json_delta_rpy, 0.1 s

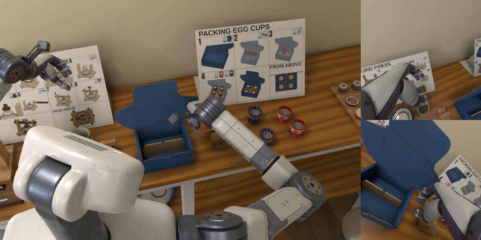R 599 -220 123, 6 2 -100, 98 16 6, 17, tips 15 31 124, 24 62 125, 6 63 125, -10 40 66, -22 39 59. L 657 169 314, 9 -49 -87, -98 -18 0, 50, tips 15 -14 125, 24 -79 126, 6 -79 125, -10 -40 66, -22 -40 60. Base. Camera -213 -158 1065, 67 -1 -74, -6 -100 -3

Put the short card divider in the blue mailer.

{"right": {"position": {"x": 2.2, "y": -22.0, "z": -1.8}, "grip": 0.18}}
